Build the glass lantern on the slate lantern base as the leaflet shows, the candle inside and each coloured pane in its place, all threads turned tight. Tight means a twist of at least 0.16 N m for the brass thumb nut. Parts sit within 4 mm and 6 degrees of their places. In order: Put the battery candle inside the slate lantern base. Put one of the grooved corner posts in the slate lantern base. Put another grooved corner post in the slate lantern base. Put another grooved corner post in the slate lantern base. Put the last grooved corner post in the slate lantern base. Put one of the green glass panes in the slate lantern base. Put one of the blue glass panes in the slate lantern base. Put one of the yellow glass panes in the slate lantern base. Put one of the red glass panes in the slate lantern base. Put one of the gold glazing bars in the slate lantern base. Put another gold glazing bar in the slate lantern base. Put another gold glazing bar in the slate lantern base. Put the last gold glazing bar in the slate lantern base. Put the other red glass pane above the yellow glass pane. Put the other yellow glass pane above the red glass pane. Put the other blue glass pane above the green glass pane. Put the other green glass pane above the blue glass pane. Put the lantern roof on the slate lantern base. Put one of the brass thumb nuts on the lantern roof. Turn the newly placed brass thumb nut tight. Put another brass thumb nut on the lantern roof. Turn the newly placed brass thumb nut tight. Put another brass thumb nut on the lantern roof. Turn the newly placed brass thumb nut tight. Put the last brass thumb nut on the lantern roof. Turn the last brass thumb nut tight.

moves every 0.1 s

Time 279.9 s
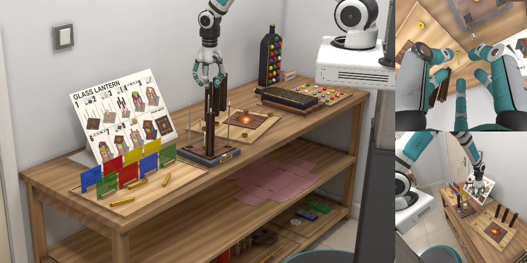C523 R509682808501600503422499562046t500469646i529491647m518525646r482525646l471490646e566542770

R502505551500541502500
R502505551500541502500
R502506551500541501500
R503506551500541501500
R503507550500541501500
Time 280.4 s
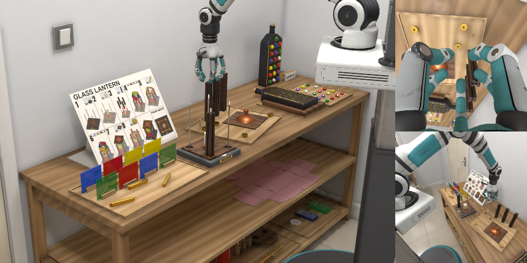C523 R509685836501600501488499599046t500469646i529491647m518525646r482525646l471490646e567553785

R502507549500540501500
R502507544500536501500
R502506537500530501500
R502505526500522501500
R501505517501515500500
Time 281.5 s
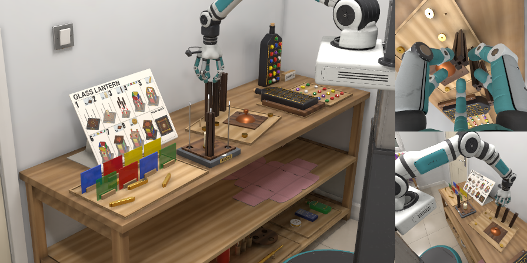C523 R510693858500600500546500589046t500469646i529491647m518525646r482525646l471490646e567572797

hold
R500499498
R500498497
hold
hold
hold
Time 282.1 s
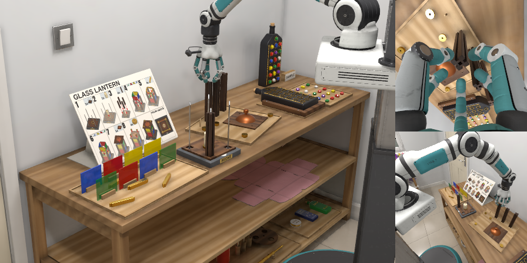C523 R510693857500600500546500589046t500469646i529491647m518525646r482525646l471490646e567571797

R501504499
R502510499500501500500
R502513499
R501513500t500501500i498500500m500499500r501499500
R501511500t500505500i495501500m498496500r503496500l504501500
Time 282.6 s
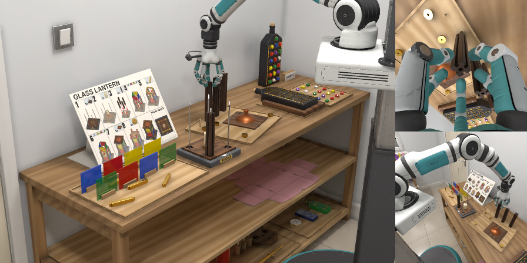C523 R510699857500600500547500588046t500469646i529491647m518525646r482525646l471490646e566575798

R501508499t500508500i492502500m496494500r505494500l507503500
Rt500510500i490503500m494492500r506492500l510503500
R500500499t500510500i490503500m493491500r507491500l511504500
Rt500505500i495502500m497496500r503496500l504501500
Rt500501500i496502500m497496500l505501500
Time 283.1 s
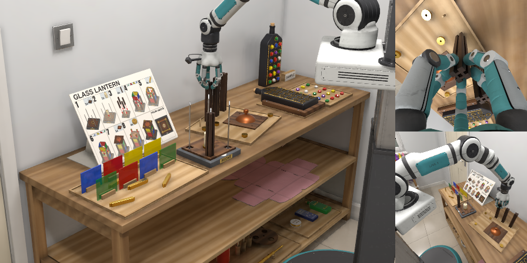C523 R510701857500600500547500588025t500480647i519494647m512517647r488517647l481494647e566577798

Rt500507496i490503494m495492495r505491494l508503495
Rt500519489i474508483m485479484r515478483l524508484
Rt500529480i464511469m479469470r522469470l535512470
Rt500530478i462512466m480468469r521468469l537512468
R501497499t500531477i460512464m483467469r518467469l538512466
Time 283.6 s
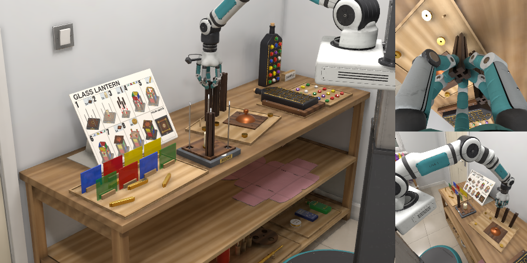C523 R510701857500600500547500588017t500481646i516498645m506514644r494514644l484498644e566577798

R501489500i462508466m484468470r516468470l537507468
R501480500
R501471499t500532476
R501466498
R501471497i461508465m485467470r515467471l538507467
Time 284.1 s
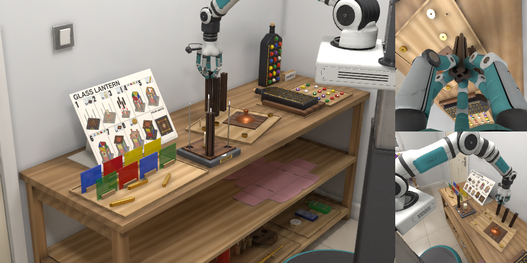C523 R510688857500600500547500588016t500481646i516498645m506514644r494514644l484497644e568569796

R500480493
R497484484500501500500m486467471r514467472
R494481474500502500500
R492477463500503500500
R490474456500504500500t500532475m487467472r513467472l538507467
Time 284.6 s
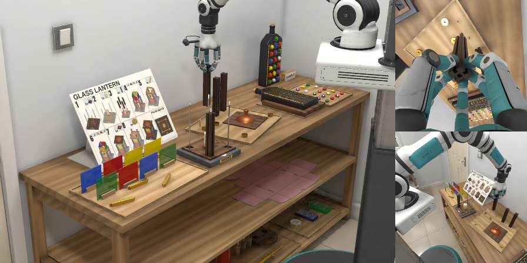C523 R507678844499600500550500587016t500481646i516497645m506514644r494514644l484497644e568557790

R489472452500505500500
R489471451500505500500i461507465m488467473r512468473
R489471451499505500500
R489472451499504499500
R489472451499504499500t500533475m489468474r511468474
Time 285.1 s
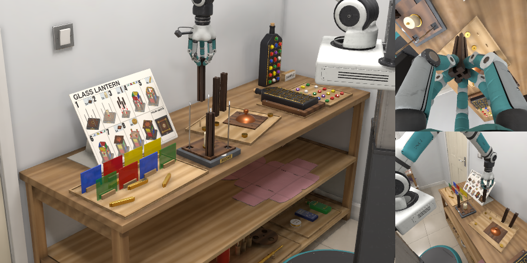C523 R501663818500600501557500582016t500481646i516497645m506514644r494513644l484497644e569541774

R489472451499505500500
R489472451499505500500m490468474r510468475l539507467
R489473451500504500500
R489473451500504500500i460507464m491467474r509468475
R489473452499505500500
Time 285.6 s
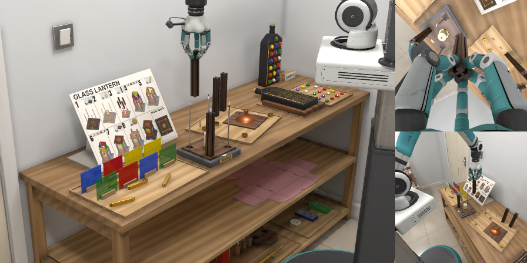C523 R495650793500600501563500577016t500481646i516497645m506513644r494513644l484497644e573530759

R490476457499504500500t500533474m492467475r509468476l539506466
R492480463499503500500
R495487473499503500500m493468476r508468477
R497494483
R499503492
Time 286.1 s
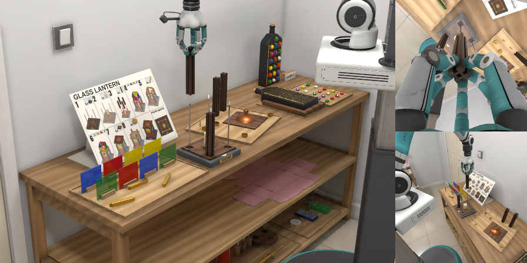C523 R491642775500600500568500573016t500481646i516497645m506513644r494513644l484496644e575526751

R500509498t500534474i460507464m494468477r507468477
R501507501
Ri460506464m495468477r506468478
R502499501
hold
Rt500534473m496468478r505468478
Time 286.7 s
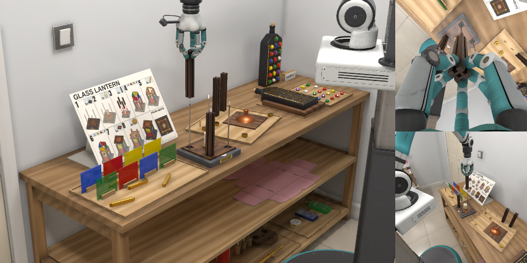C523 R491645775500600500568500573016t500480646i516496645m507513644r494513644l484496644e574527751

hold
R502499502m497468478r504468479
hold
R502499502
Rt500535473m498468479r503469480
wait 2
R501500500t500535472i459506464m499468480r501469480l539506466
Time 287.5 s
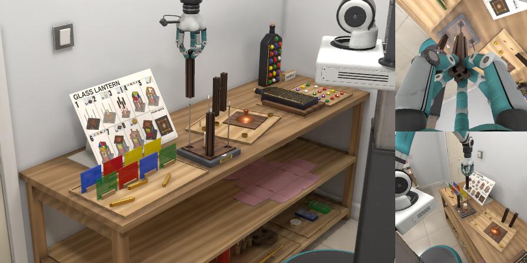C523 R491645775500600500568500573016t500480646i516496645m507513644r493513644l484496644e574527751

R502501501499499501500
R502502502
R502504502
R501505500
R501505500i459505464r501469482l539505466
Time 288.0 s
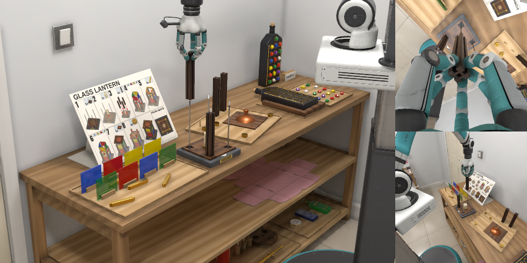C523 R491647776499600499567501574016t500480646i516496645m507513644r493513644l484496644e573528752

R501505500
R502505501m499469481
R502504501
R501504501
R501504500
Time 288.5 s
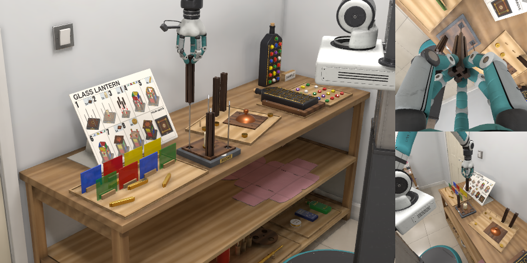C523 R491650776499600499567501574016t500480646i516496645m507512644r493512644l484496645e572529752

R501503500t500536471i459504463m500470481r501470481l540504465
hold
hold
Rm500471482r501471482l540504466
hold
R501506501
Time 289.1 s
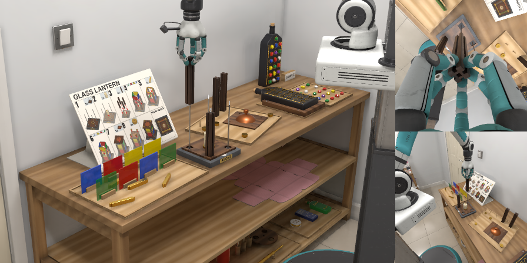C523 R491651775499600499567501574016t500480646i516496645m507512644r493512644l484495645e572529752

R501516501
R502529500
R501537500r500471483l540503466
R501542500
R501543501
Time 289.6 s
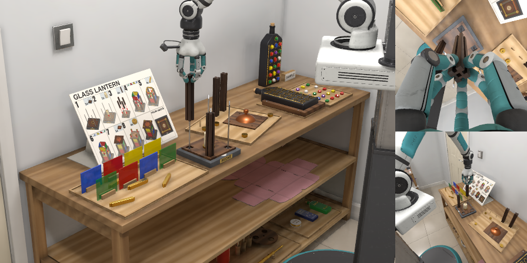C523 R491670775500600499567501574016t500480646i516496645m507512644r493512644l484495645e564536754

R502543500
R502542500t500536470m500471483r500472483l540502466
R501540500
R501537501
R501528500
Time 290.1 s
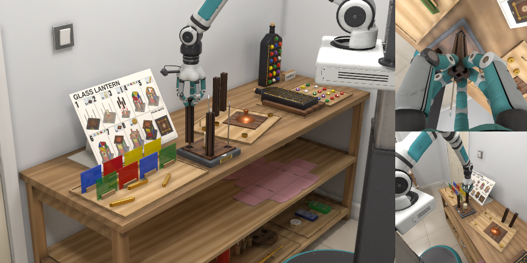C523 R491692776500600499567501574016t500480646i516496645m507512644r493512644l484495645e554549757

R501519500t500532476i463503470m496476485r505477486l536502471
R501512500t500515492i483502490m497491495r500489495l517502491
R502509500t500499500i499500500m501500500r499500500l501500500
R502505500i500499500m501500500l500499500
Ri500499500m501500500r499500500l500500499
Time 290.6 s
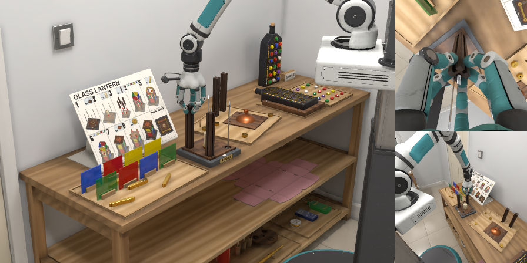C523 R491697775499600499567501574021t500477646i518495646m507514645r492514645l481495646e552554758

Rt500500499i500499499m501500499r499500499l500500499
Rt500499499i501499499m502501499r499501499l499499499
Rt500494499i507497499m506506500r495506500l494497500
Rt500491500i511495500m510510501r490511501l490495500
Rt500493501i510496501m509509502r491509502l491496501
Rt500498501i505498502m505505502
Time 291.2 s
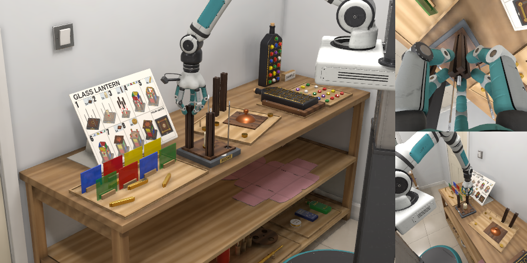C523 R491698775499600499567501574037t500470646i525492645m514521645r486521645l475492645e552554758

Rr498502501l498500501
R501498501
R501491501
R501481501
R501472500
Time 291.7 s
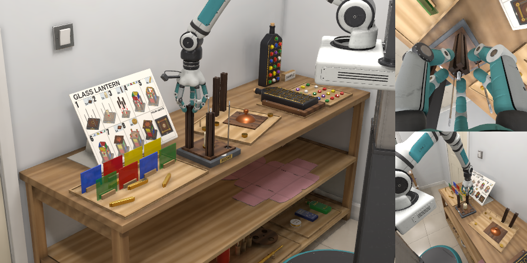C523 R491694776499600499567502574044t500470646i528491647m517524646r482524646l471491646e553551758

R501468501
R502473504
R504481510t500499500i501499499m501501500l499500500
R507489522499499499500
R511493534500497499500i501499500
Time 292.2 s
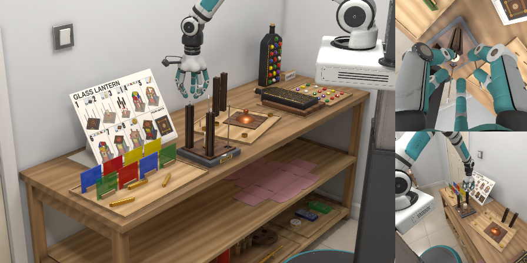C523 R493682780499600499567501574045t500469647i529491646m518525646r482524646l471491646e559544759

R514497546500497500500
R517499553500497500500
R518501556500496500500
R518502556501496500500
R518503556501496500500
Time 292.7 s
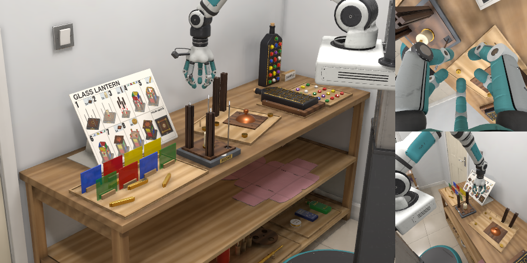C523 R500682808500600499562501579045t500469647i530490647m518525646r482524646l470491646e563547773

R518503556501496500500
R518504556501496500500
R517504555501496500500
R517505555501496500500
R518505555501497500500
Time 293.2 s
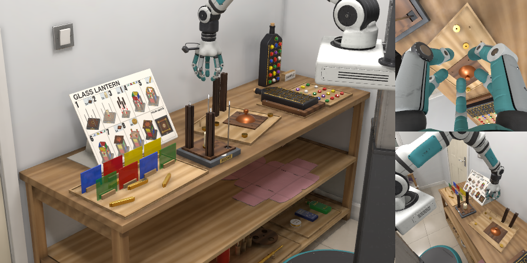C523 R509685839500600499555501583045t500469647i529490647m518525646r482524646l470491646e567556788

R518506555501497500500
R517506555501496500500
R516506551500496500500
R515505544501497500500
R511505533501498500500
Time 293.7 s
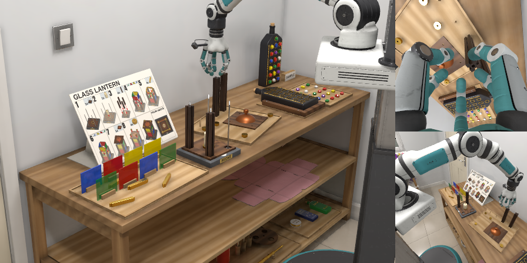C523 R517688867500600499550501587045t500469647i529490647m518525646r482524646l470491646e572571801

R507505521
R504508510501499500500
R502511503
R501508499
R500502499
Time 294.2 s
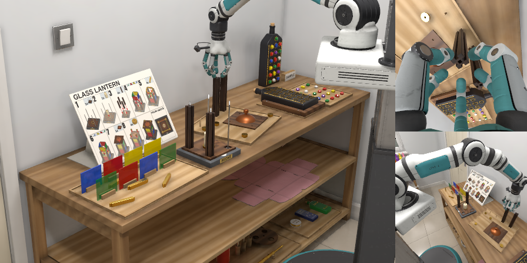C523 R519693874500600500548500588045t500469647i529490647m518525646r482524646l470491646e573579804

hold
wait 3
R501498498
R500498497
R500498497
hold
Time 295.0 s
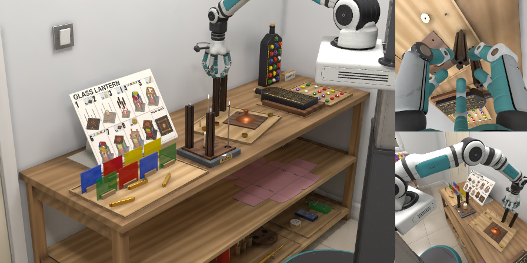C523 R518693873500600500548500587045t500469647i529490647m518525646r482524646l470491646e572578804

hold
R501504499
R501510499
R501513499500499500500
R501513499t500502500i498501500m499499500r500499500l501500500
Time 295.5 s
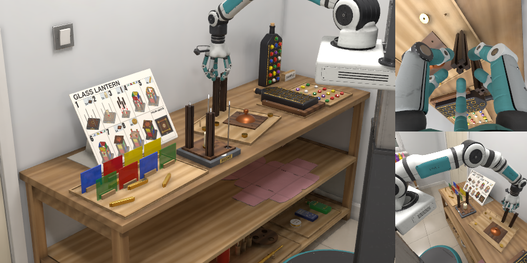C523 R518697873500600500548500588045t500469647i529490647m518525646r482524646l470491646e572581804

R501511499t500505500i495502500m497496500r502497500l504501500
R501508499t500508500i492503500m495493500r505494500l507502500
R500503499t500510500i490504500m494492500r506492500l510503500
Rt500510500m494491500r506492500l511503500
Rt500505500i494502500m497496500r503496500l504501500
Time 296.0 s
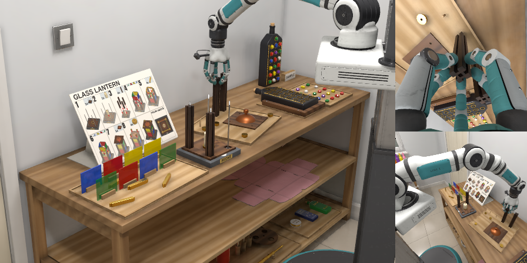C523 R518701873500600500548500588026t500480647i520494647m513517647r488517647l479493647e572584805

Rt500500499i496501500r500499500l505501500
R501499499t500508496i490503495m494492495r506492495l508503496
Rt500520489i475508483m485478483r515478484l524508484
Rt500529481i464512469m478469470r522469471l535511470
Rt500531478i462512465m479467467r520467468l538512466
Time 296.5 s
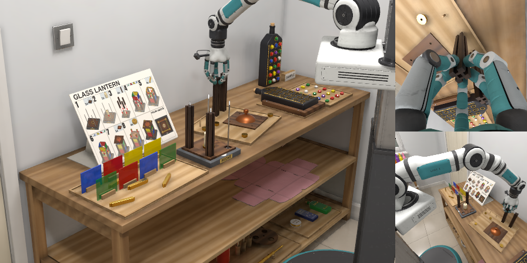C523 R518701873500600500548500588018t500482646i517496646m506515645r493515645l483495645e572584805

R501497499t500530478i462510467m484468471r517468471l537511468
R501489499r517469471l536506470
R501479499t500531477m485467471r517468470l537506469
R501470499i462508466m485467470r517467469l538507467
R501466499
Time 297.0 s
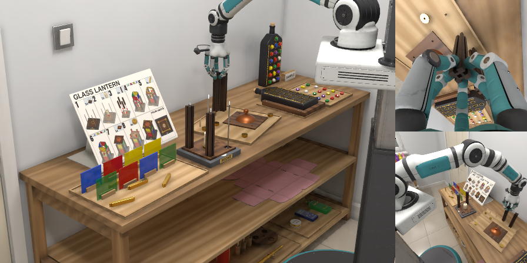C523 R519694873500600500548500588016t500481646i516498645m505514644r494514644l484497644e572578804

R501471497t500532476m486467470r516467469
R501480493500501500500
R501484483
R502483473500502500500i461508465m487467471r515467470l538507466
R504479461500503500500
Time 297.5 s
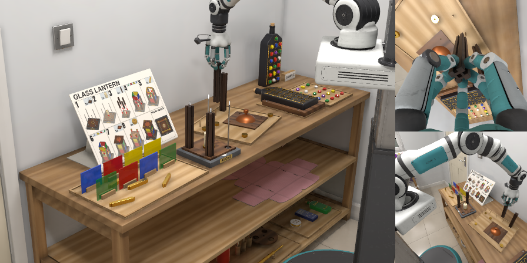C523 R519683867500600500549500587016t500481646i516498645m505514644r494514644l484497644e574565800

R505476453500503500500
R505474449500504500500t500533475m488466472r514467471
R505474448499504499500
R505475448499504499500i461507465m489466472r513467471
R504475448499504500500
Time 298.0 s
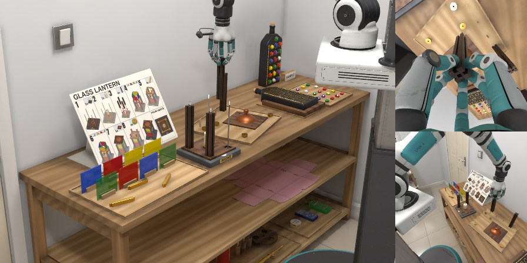C523 R522670840500600501555500583016t500481646i516497645m505514644r494514644l484497644e577542784

R504475448499504500500m490466473r512467472
R505475448499504500500
R505475448499503499500
R505475449500503499500t500533474m491466474r511467473
R504475449500504500500
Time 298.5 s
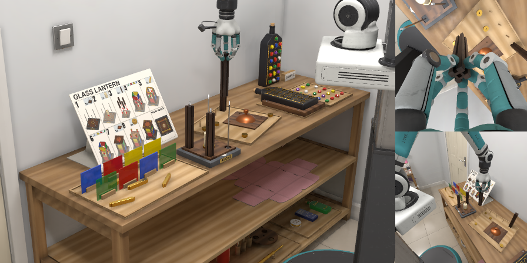C523 R524657812500600501561499579016t500481646i516497645m506514644r493514644l484497644e585525766

R504475448499504500500
R505476448499504500500m493466475r510467473
R505477450499504500500
R504479455499503500500
R504482461499503500500m494466475r509467474l539507466
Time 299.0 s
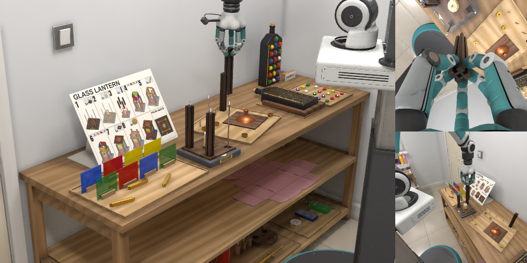C523 R527644785500600501566500575016t500481646i516497645m506513644r493513644l484497644e596515750

R503488472
R502495483499501500500
R501504492i460507465m495466476r508467475
R501509498
R501507501
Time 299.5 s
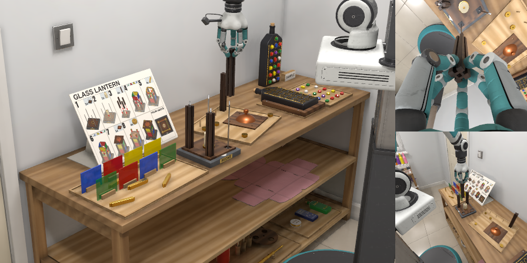C523 R528644776500600500568500574016t500481646i516497645m506513644r493513644l484497644e599514747

R501502501t500534473m496467477r507467475l539506466
hold
Rm497467477r506467476
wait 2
R502499501i460507464m498467478r505467477
R502500502
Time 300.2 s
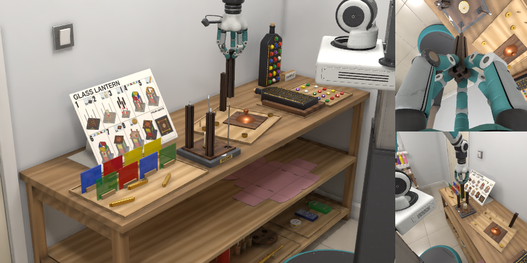C523 R528645776500600500568500574016t500481646i516496645m506513644r493513644l484496644e598514747

hold
Rm499467479r504467477
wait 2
R502499501
R502500502499500501500t499535472i460506464m499468480r503467478l539505466
R503502502
R503504502499500501500
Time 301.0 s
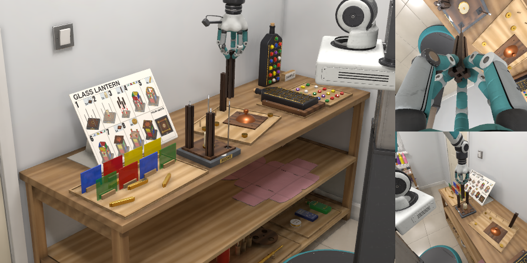C523 R528645777499600499568501574016t500480646i516496645m507513644r493513644l484496644e598514748

R502505501
R501505500
R501505500
R501504500m500468481r503468479l539505466
R502504500
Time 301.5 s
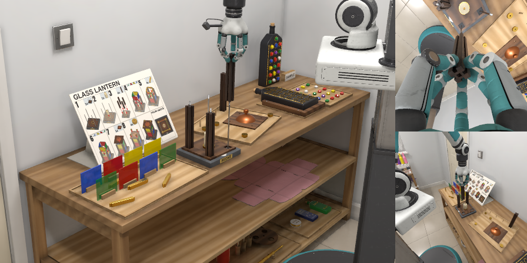C523 R528648777499600498568502574016t500480646i516496645m507513644r493513644l484496644e596515749

R502505500
R501505501
R501503501
Rt499536471i460505464m500469481r502469479l539504466
hold
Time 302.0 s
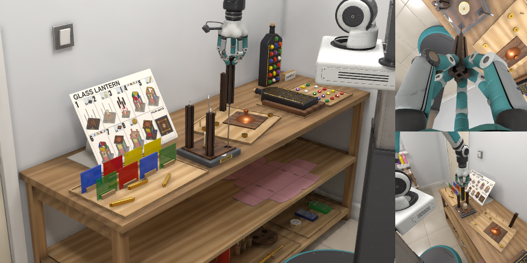C523 R528651777499600498568502574016t500480646i516496645m507513644r493513644l484496645e595516749

hold
R501509500
R501520500
R501531500t499536471i459504464m500470482r502469480l540503466
R501538500500500500500
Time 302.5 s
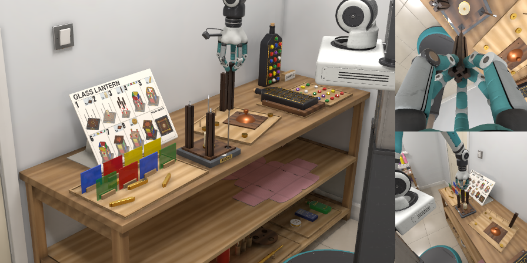C523 R528659777499600498568502574016t500480646i516496645m507513644r493513644l484496645e589518752

R501542500
R501543501
R502543501
R502542500
R502540500t499536470r502470481l540502466
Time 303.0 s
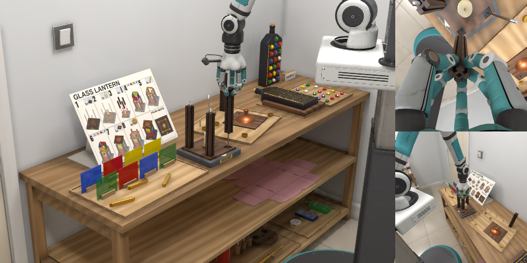C523 R528680777499600498568502573016t500480646i516496645m507513644r493513644l484496645e573530759

R502536500
R502526500t499536470i459503464m501471483
R501517500t499529480i466506473m498477488r505477486l531505477
R501511500t500511495i487501494m499493497r502493497l512501494
R501508500t500499500i500500501m500501500r499500500l501500500
